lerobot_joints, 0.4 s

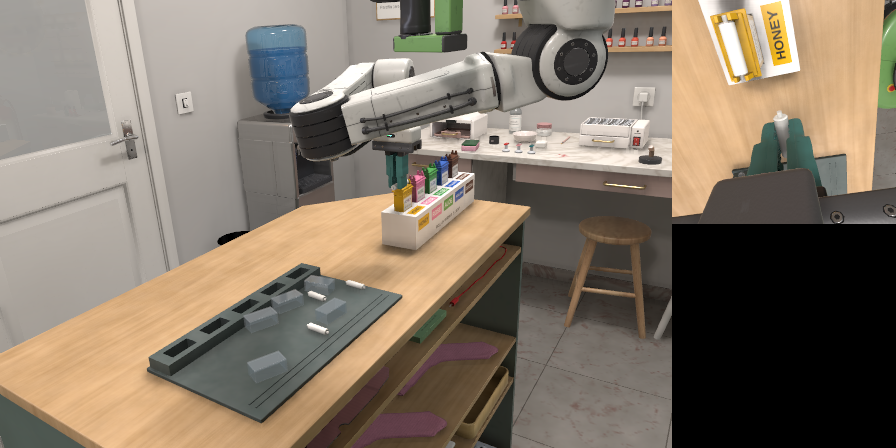R joints -57 77 88 118 -79 -98 13, 698 -14 177, 0 0 -100, -95 -30 0, 10. Torso joints 526. Base. Camera -157 830 531, 74 -58 -35, -63 -77 -6
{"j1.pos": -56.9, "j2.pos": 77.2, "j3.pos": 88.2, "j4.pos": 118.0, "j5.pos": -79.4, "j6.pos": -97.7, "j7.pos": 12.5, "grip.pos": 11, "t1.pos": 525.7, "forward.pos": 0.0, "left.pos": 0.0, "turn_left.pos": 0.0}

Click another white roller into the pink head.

{"j1.pos": -39.6, "j2.pos": 79.0, "j3.pos": 84.3, "j4.pos": 106.3, "j5.pos": -80.9, "j6.pos": -98.7, "j7.pos": 6.6, "grip.pos": 1, "t1.pos": 527.5, "forward.pos": 0.0, "left.pos": 0.0, "turn_left.pos": 0.0}
